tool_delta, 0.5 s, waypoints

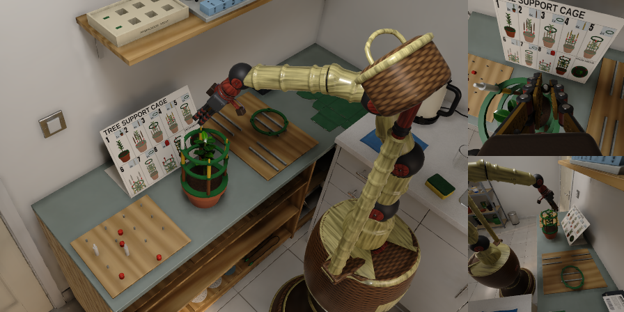R -51 1097 1156, -46 86 23, 45 0 89, 12. Camera 1463, 5 75 66, 100 -6 0

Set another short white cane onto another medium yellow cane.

R497502504500500500488
